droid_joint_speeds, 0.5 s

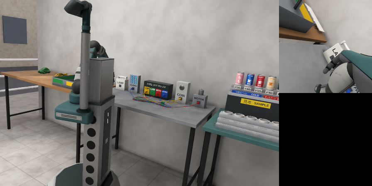R joints 92 27 98 10 -12, 48 -636 885, -13 -13 -98, 13 -98 12, 20, tips 15 22 124, 15 72 125, 7 43 74. Torso joints 485. Base. Camera -647 1330 1293, 20 -96 -22, -97 -22 9

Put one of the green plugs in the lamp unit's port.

[0.00, 0.00, 0.00, 0.00, 0.00, 0.79, 0.000, 0.000, 0.000, 0.000, 0.000, 0.000, 0.000, 0.000, 0.000, 0.000, 0.027, -0.001, -0.149]
